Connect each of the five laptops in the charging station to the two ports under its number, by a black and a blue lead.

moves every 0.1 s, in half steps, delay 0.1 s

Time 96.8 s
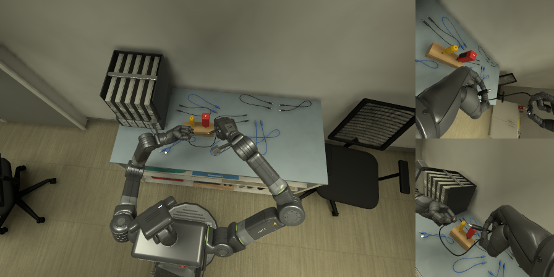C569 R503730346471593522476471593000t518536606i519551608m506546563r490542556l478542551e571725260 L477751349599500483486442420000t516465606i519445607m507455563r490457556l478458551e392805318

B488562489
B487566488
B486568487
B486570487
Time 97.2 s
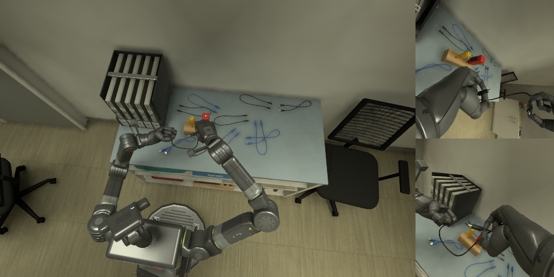C569 R479730343472593523479471593000t518536606i519551608m506546563r490542556l478542551e544725255 L454751347598500480483442420000t516465606i519445607m507455563r490457556l478458551e368805319

B486572486
B486573486
B486574486
B486575487
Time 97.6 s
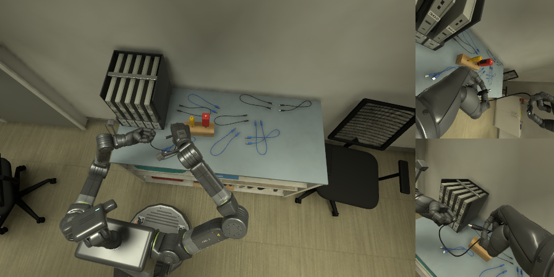C569 R456730340473593524483471594000t518536606i519551608m506546563r490542556l478542551e515726249 L431751345597500476481442421000t516465606i519445607m507455563r490457556l478458551e341805320

B485576486
B486573486
B486573486
B486571487
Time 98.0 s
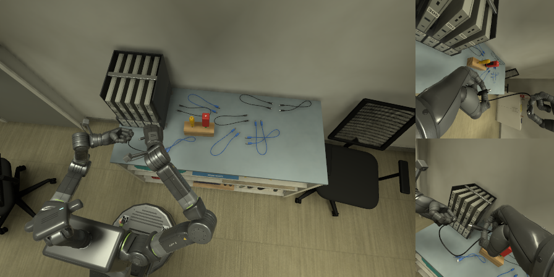C569 R429730338474593525487471595000t518536606i519551608m506546563r490542556l478542551e484726245 L404750345596500473477442422000t516465606i519445607m507455563r490457556l478458551e313805323

B486568488
B487564489
B489560489
B489557489
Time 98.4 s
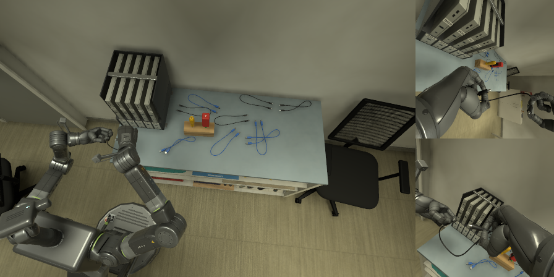C569 R404730338475593526490471595000t518536606i519551608m506546563r490542556l478542551e457726243 L379750345595500469475442423000t516465606i519445607m507455563r490457556l478458551e289805327

B490552490
B491547492
B492541493
B493535493
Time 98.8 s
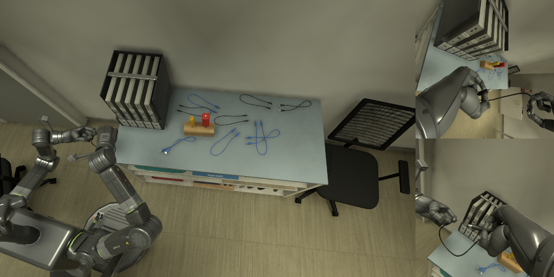C569 R385730338476593526492471595000t518536606i519551608m506546563r490542556l478542551e437726242 L361750346594500467473442423000t516465606i519445607m507455563r490457556l478458551e271805330

B494530494
B495524495
B496517497
B498511498
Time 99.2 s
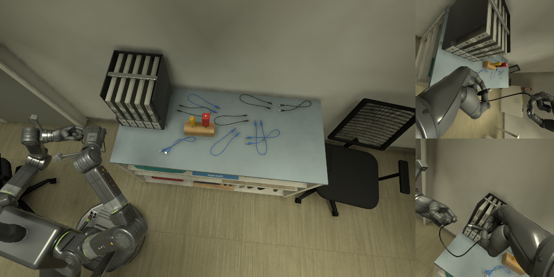C569 R375730338476593527494471596000t518536606i519551608m506546563r490542556l478542551e426726241 L351751347594500465471442424000t516465606i519445607m507455563r490457556l478458551e262805332

hold
hold
hold
hold
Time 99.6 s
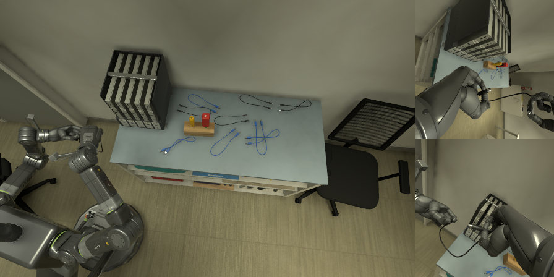C569 R374731339476593527494471596000t518536606i519551608m506546563r490542556l478542551e425726241 L350751347594500465471442424000t516465606i519445607m507455563r490457556l478458551e261805332

Lt500497499
hold
hold
hold
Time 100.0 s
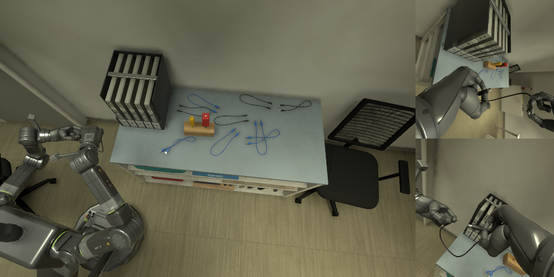C569 R374730338476593527494471596000t518536606i519551608m506546563r490542556l478542551e425726241 L350751347594500465471442424000t516465606i519445607m507455563r490457556l478458551e261805332

hold
hold
R502518505500512504500 L496522503493500496500
R508542515498526508500 L494552508484500492500
R514574528497544514500 L492592516473500488500
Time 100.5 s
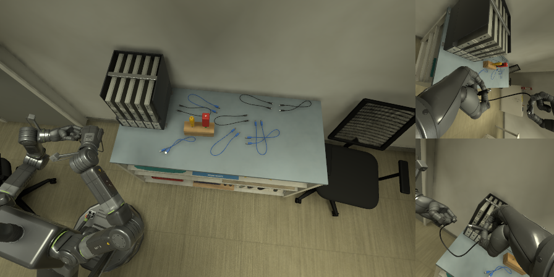C569 R375733339476593528499471596000t518536606i519551608m506546563r490542556l478542551e426726241 L350753347594498465471440425000t516465606i519445607m507455563r490457556l478458551e260809330

R516592538498556517500 L490618519464500483500
R517604541496562520500e491494518 L488638523458500480500
R519606542496564520500e484490530 L488642523457498479500e459596412
R519604540496566520500e478492545 L488644523457498479500e453576418
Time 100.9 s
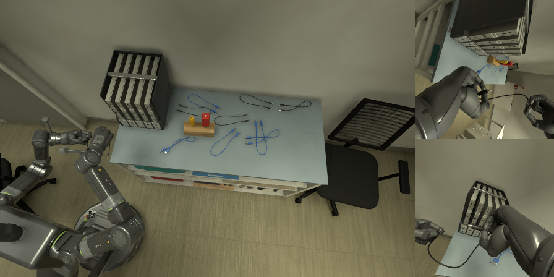C569 R379751347476591534536476590000t518536606i519551608m506546563r490542556l478542551e425726244 L348775351592479468463428441000t515465606i519445607m507455563r490457556l478458551e255829315

R519604542496566520500e477498560 L488642523458498480500
R520608543496566520500e471506575 L489642521458500480500
R520608543498566521500e468510581 L491634520460500481500e488542433
R520606543498566521500e464518585 L494608515467500485500e483524459
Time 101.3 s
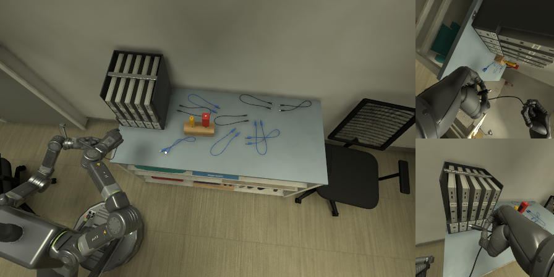C569 R384774356481589541577487563000t518536606i519551608m506546563r490542556l478542551e420726256 L346805357588457478452420465000t515465606i519445607m507455563r490457556l478458551e250840300

R520606543498566521500e459526589 L493578512476498490500e485512476
R520606543496566520500e456536590 L494538506487498495500
R519604542496564520500e455546589 L497514501
R519606542496564520500e453558588
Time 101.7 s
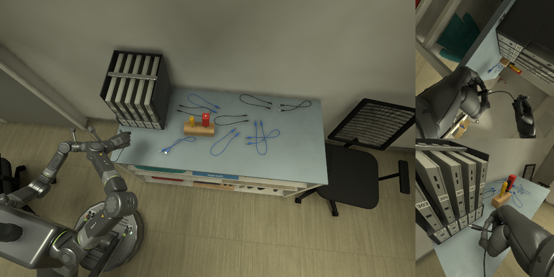C569 R387792364487588546595499530000t518536606i519551608m506546563r490542556l478542551e412733273 L345815359586451484448419474000t515465606i519445607m507455563r490457556l478458551e248842297

R519604542496562520500e451564583
R516600538498552517500e456568569
R513594534498542512500e460566558
R509588530498528508500
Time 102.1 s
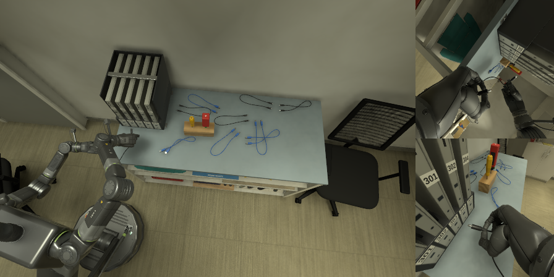C569 R391815373494588547599512490000t518536606i519551608m506546563r490542556l478542551e404745287 L345815359586451484449418474000t515465606i519445607m507455563r490457556l478458551e248842297

R506580528500516504500
R503580524e483570527
R503578524e485574524
R503572524
